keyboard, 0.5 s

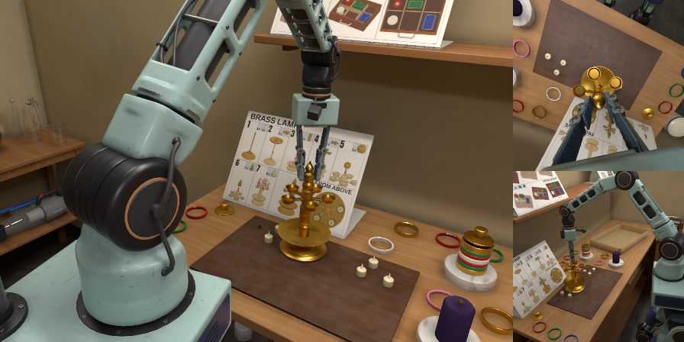R 137 392 888, 0 100 -1, -99 -1 -11, 27. Base. Camera 624, 1 41 91, 100 -2 0

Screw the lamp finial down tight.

> a1 e59 x11
